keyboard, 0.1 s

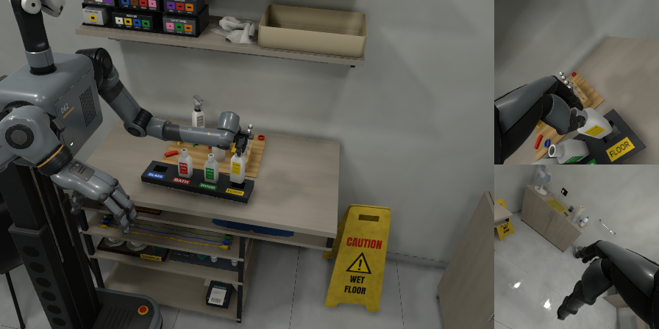R -269 616 629, 0 100 0, 99 0 -16, 96, tips 17 -13 122, 29 106 123, 6 107 125, -18 107 121. L 10 1013 1416, -2 100 2, -31 2 -95, 13, tips 17 -31 123, 24 -58 125, 6 -63 125, -14 -43 56. Base. Camera 2051, 2 61 79, 100 -4 0

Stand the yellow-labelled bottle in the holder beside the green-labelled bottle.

L> d1 f2 s3 q1 x13
